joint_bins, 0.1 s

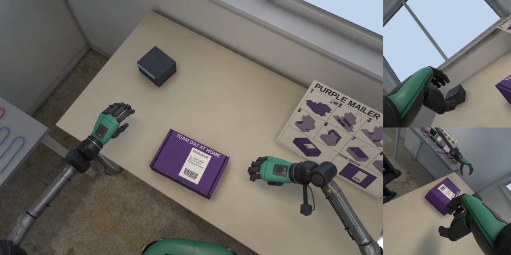R joints 64 72 -50 114 -65 70 134, 427 -191 172, 2 11 -99, 15 98 12, 40, tips 15 19 124, 21 74 125, 4 74 125, -13 75 122, -28 77 109. L joints 21 78 -25 110 22 3 52, 582 284 171, 66 -34 -67, -59 31 -74, 50, tips 15 -15 125, 21 -79 126, 4 -79 126, -13 -79 122, -28 -82 109. Torso joints 238. Base. Camera 192 -4 1197, 35 6 -93, 14 -99 -1

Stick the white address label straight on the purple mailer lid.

done
